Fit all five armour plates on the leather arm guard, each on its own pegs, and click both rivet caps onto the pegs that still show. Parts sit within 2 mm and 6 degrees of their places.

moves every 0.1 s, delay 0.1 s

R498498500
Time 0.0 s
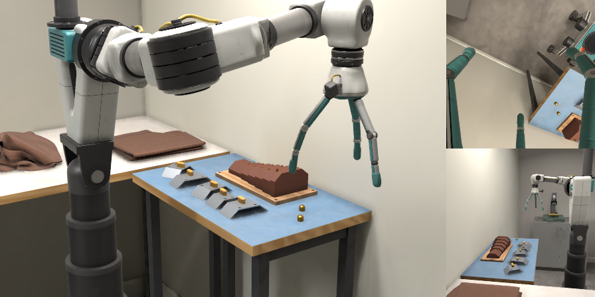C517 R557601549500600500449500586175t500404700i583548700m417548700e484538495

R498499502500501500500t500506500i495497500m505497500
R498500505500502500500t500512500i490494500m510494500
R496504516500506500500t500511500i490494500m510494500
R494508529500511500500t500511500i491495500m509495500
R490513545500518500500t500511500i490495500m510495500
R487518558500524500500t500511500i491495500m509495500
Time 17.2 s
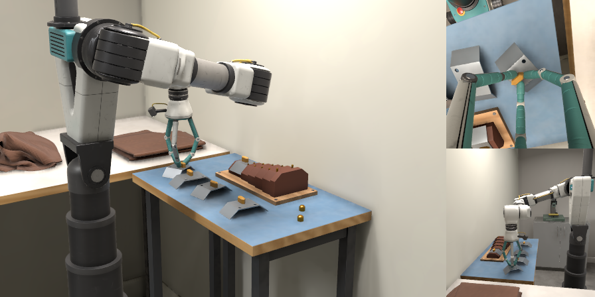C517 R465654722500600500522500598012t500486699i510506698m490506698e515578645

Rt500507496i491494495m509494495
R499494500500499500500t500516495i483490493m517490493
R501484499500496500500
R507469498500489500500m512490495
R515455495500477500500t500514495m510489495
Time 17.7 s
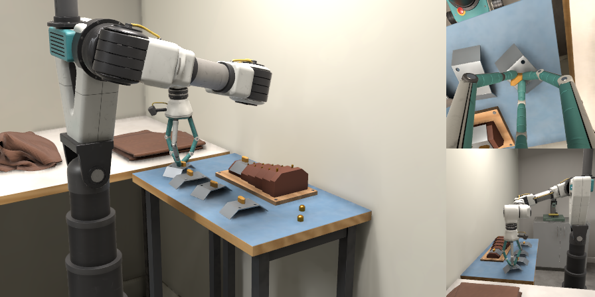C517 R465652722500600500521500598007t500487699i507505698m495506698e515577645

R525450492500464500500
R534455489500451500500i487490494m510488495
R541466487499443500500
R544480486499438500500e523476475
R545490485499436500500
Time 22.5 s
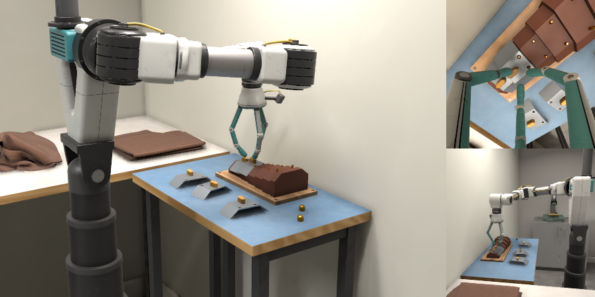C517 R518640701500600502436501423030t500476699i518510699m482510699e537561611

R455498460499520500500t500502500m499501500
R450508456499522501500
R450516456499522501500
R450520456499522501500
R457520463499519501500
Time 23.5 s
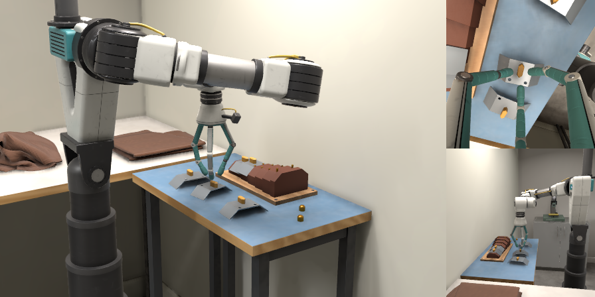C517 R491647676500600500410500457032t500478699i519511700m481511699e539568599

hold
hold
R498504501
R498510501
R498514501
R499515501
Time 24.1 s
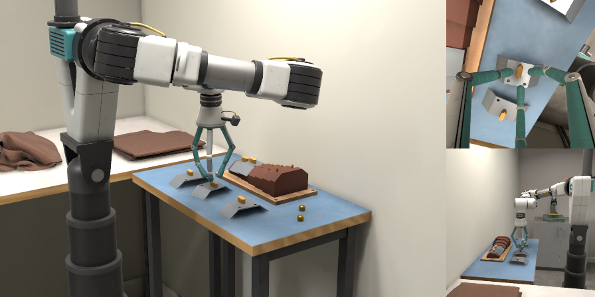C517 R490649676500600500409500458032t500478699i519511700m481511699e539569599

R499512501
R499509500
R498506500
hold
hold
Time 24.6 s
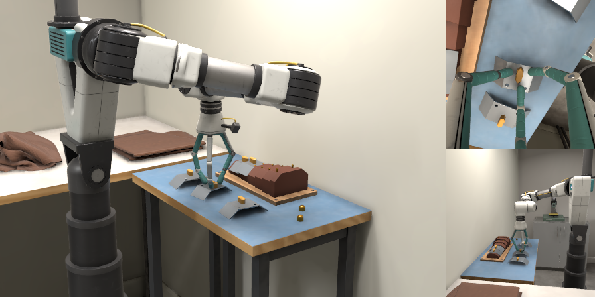C517 R490654676500600500409500458032t500478699i519511700m481511699e538572599

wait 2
Rt500505500i495498500m504497500
Rt500511500i490495500m509495500
Rt500503499i495498499m504498499
Rt500506498i490494497m510495497
Rt500512496i484491494m516491494
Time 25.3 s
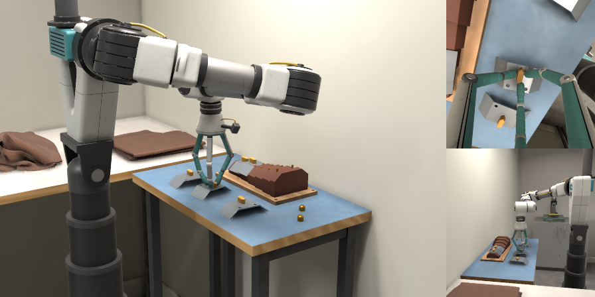C517 R490654676500600500409500458016t500485699i512507699m487508699e538572599

Rt500514496i484490494m516490494
Rt500513496i489491495m512491495
hold
R500495501500501500500i491490495
R500490501500503500500
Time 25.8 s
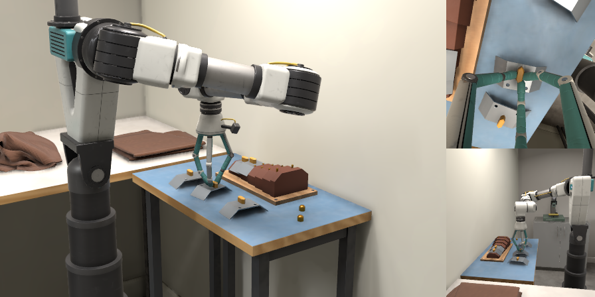C517 R490654676500600500409500458008t500487698i506506697m492506697e538572599

R503479503500511500500
R507467505500522500500t500513496i492489496m510491496e504482499
R513457508500535500500
R518452511500547500500
R521454513500556500500
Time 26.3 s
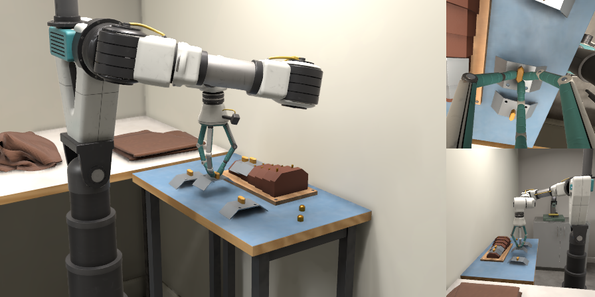C517 R493645677500600500403500476008t500487698i506505698m493505698e539568599

R523461514499560500500i492489495m509490495
R523472514499562500500
R523483514500563500500
R523491514500563500500e500498501
R523497514500564500500i493488495
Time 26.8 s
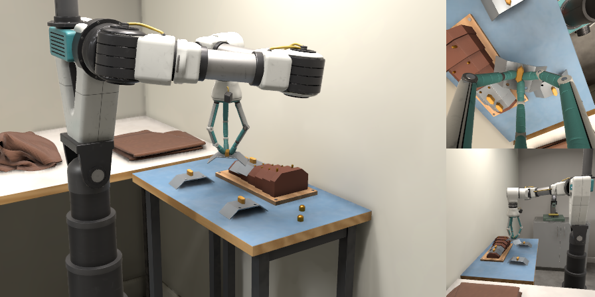C517 R502632683500600500415500553008t500486698i506505698m492505698e540562600

R523498514500564500500
R523499514500564500500
R524499514500563500500
R524499514500563499500e499502504
R524499514500563499500i493489496m508491496e499502504
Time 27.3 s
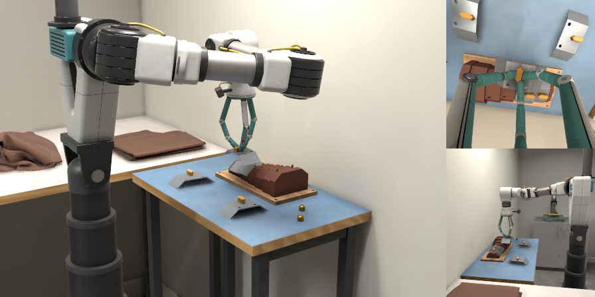C517 R512631688499600500485500599008t500486699i507504698m493505697e540563601

R523499514500563499500e499501504
R523502514500563500500
R523508514500563500500
R521514513500560500500i494488496m507491496
R519519512500553499500
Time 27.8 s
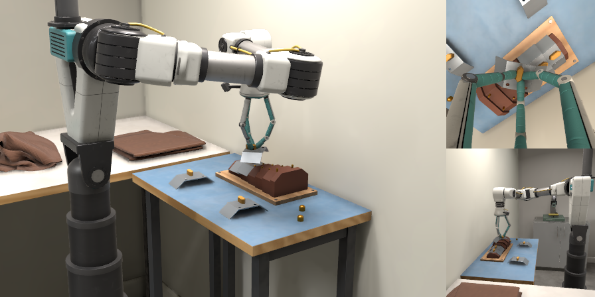C517 R522632693499600500565500576008t500486699i507504698m493504697e539565603

R515519509500542499500
R509517506501528499500
R505512504501516499500
hold
R500502501500503500500
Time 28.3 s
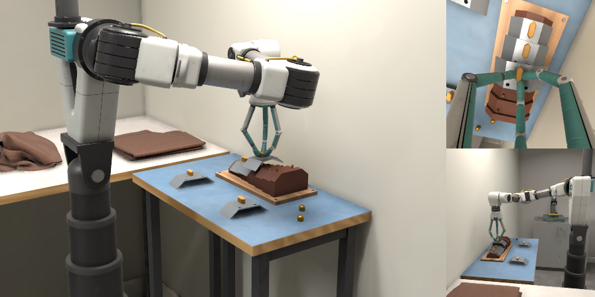C517 R528639697500600500595500531008t500486699i507504698m492504697e538570605

hold
Ri495488497m506490497
hold
hold
R498501500500502501500
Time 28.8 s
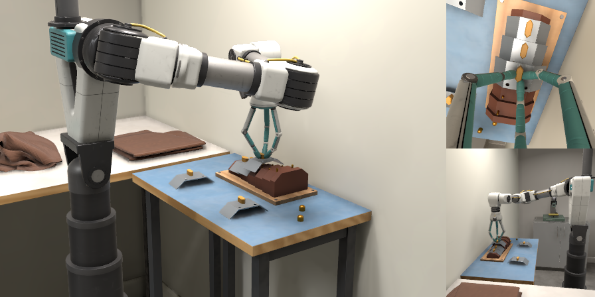C517 R528640697500600500596500529008t500486699i507504698m492504698e537570605

R499504500500504502500
R499506500
R499506500500503502500
R499506500
R499506500
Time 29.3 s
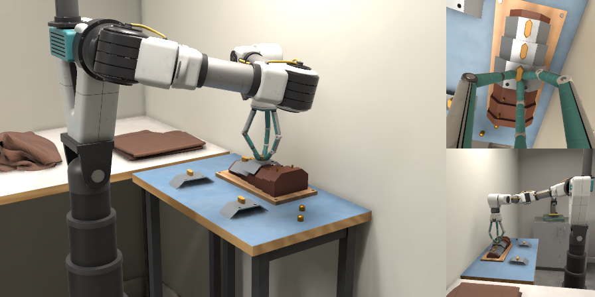C517 R528641697498600500597502525008t500486699i507504698m492504698e537572605

R499506500
R499505500
R498504500
hold
hold
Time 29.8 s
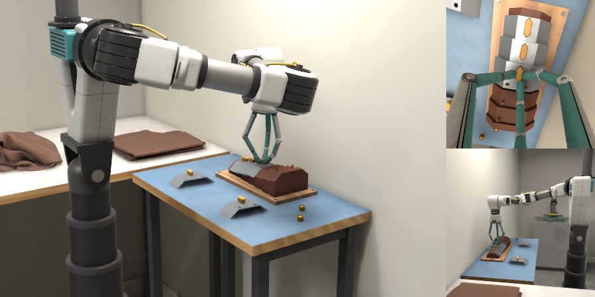C517 R528644697497600500597503524008t500486699i507504698m492504698e537573605

Rt500515494i495489496m505490496
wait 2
R499499500t500508498i498494499m503495499
Rt500500501i500500501m500500501
R499498500t500499500i501500500m499500500
Rt500499500i501500500m498500500
Rt500498499i502500499m498501499
Rt500498500i503501500m497501500
Rt500493500i510506500m492505500
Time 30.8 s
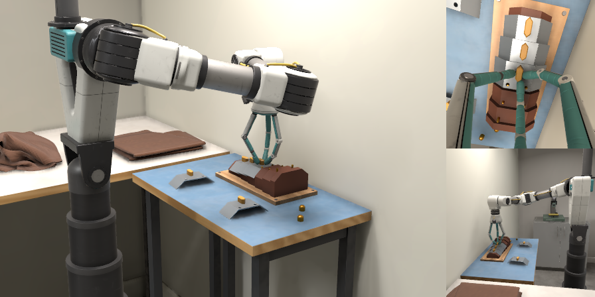C517 R528644696497600500597503525013t500482699i509505698m490505698e537573605

Rt500495501i509505501m492505501
Rt500498501i507504501m494504501
hold
hold
R498498501
R498492499e502494499
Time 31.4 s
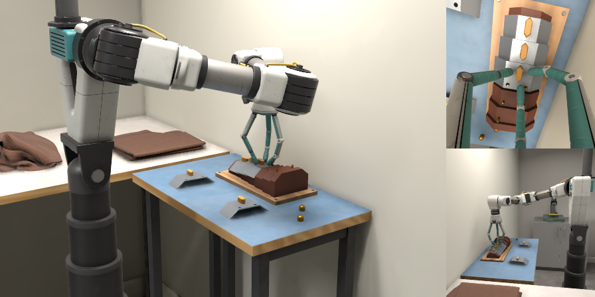C517 R528644696497600500597503524031t500478700i519511699m481511699e537573605

R497484497e503490497
R496477489e505488490
R492474478500500499500e507488480
R488477465
R485485454500501499500
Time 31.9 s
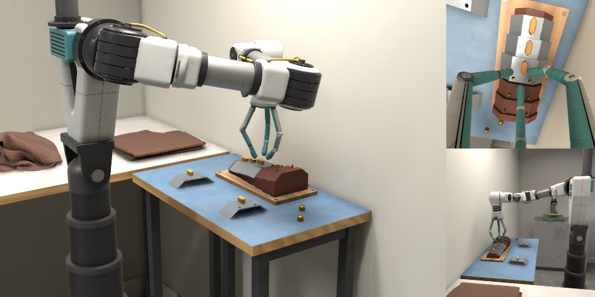C517 R527637693497600500597502525031t500478700i519511699m481511699e538570602

R483494447
R482502443499502500500
R481508441499502500500
R481514441
R480517441499501499500
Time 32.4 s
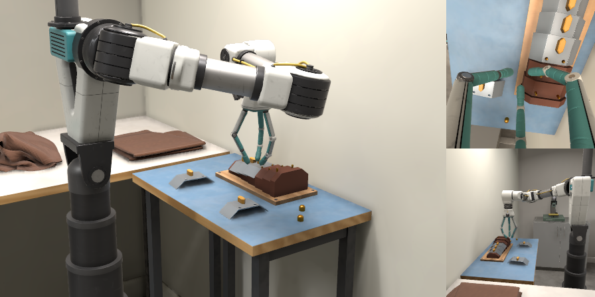C517 R520637671499600501597501523031t500478700i519511699m481511699e540570584

R480519441499501499500
R481519445e491505446
R483519450
R486516461499501500500
R490512473
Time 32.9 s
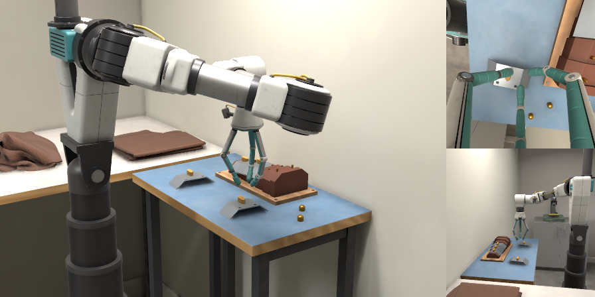C517 R514644649500600500598500521031t500478700i519511699m481511699e538573563

R494507486500501500500
R496504494
R498501498
hold
hold
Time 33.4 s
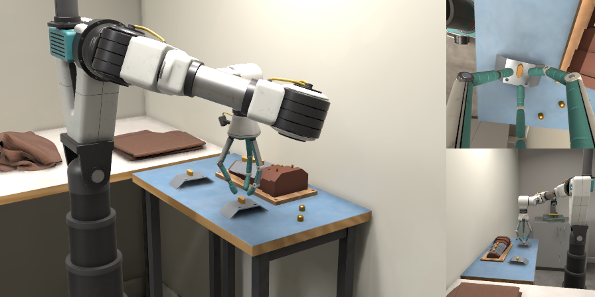C517 R512647644499600500598500520031t500478700i519511699m481511699e535574556

hold
R499504500
R499510500
R498514500
R498515500
R498513501
R499510501
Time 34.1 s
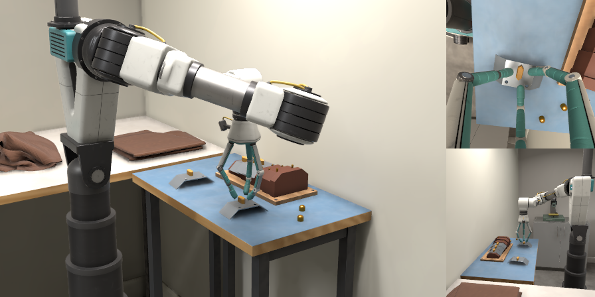C517 R512651644499600500598500520031t500478700i519511699m481511699e535576556

hold
hold
R498500500
hold
hold
Rt500506500i495497500m504498501
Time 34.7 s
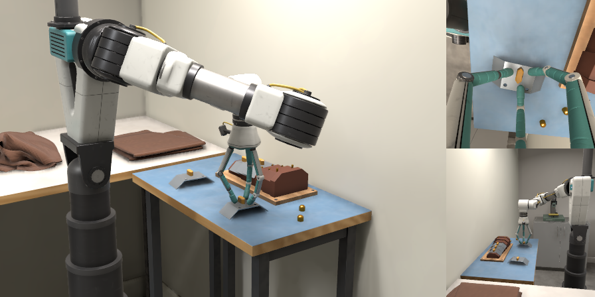C517 R512654644499600500598500521031t500478700i519511699m481511699e534578556

Ri490495500m509495501
Rt500506500i496498500m504498500
Rt500506500i496497500m505497500
Rt500506498i494497498m506496498
Rt500510496i487493495m513492495
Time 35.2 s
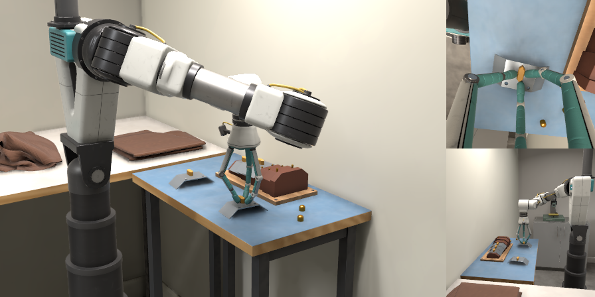C517 R512654644499600500598500520014t500487700i512507700m489507700e534578556

Rt500513495i484490493m515491493
Rt500510496i490491495m511493495
R499496500t500508497i495492497m507495497
R499490500i495491497
R500479502
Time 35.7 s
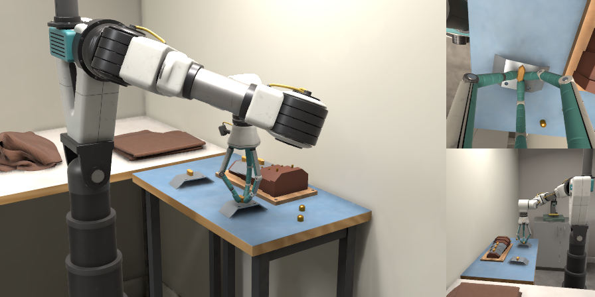C517 R512653644499600500598500521008t500488698i508507698m493505698e534578556

R501466505
R505454514499499499500e510476513
R510448526e513472525
R516447539499498500500t500509497i495490497m506494497
R521451548500498500500
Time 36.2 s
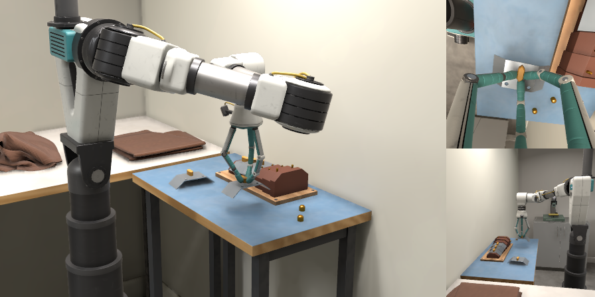C517 R514639649500600500598500521008t500488699i508506698m493505698e537571559

R524461554500497500500
R525475556500497500500
R525489557500497500500
R525500558500497500500t500510497m505494498
R524511556500497499500
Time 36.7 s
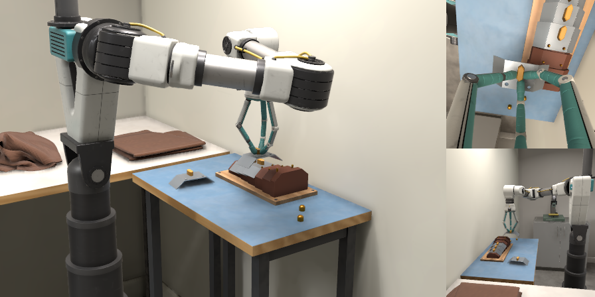C517 R524628670499600499597501525008t500487699i509505698m493505698e541565579

R523521552501497499500
R519526542t500511496i494490496
R513525529501498499500t500513496i493488496m507493497
R507519517t500514495i491487495m509491496
Rt500511497i495490497m504494498
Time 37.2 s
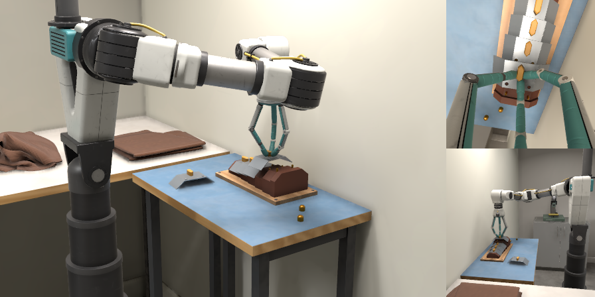C517 R533636687499600499596501528008t500487699i509505698m493504698e540568595

Rt500509497
Rt500510497m503494498
Rt500512496i495491497
hold
hold
R499501500500503500500e501498498
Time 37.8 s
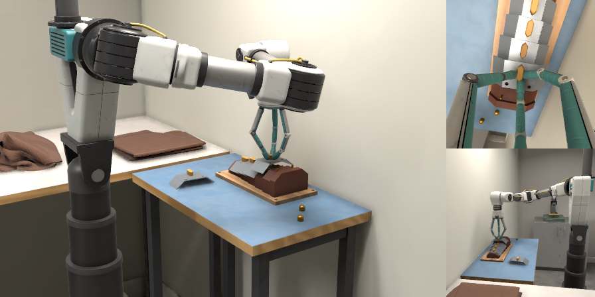C517 R533638688500600500596500529008t500487699i509505698m493504698e539569597

R499502499500505501500
R500503498500506501500
R500504498500506501500
R499504498
R499505499
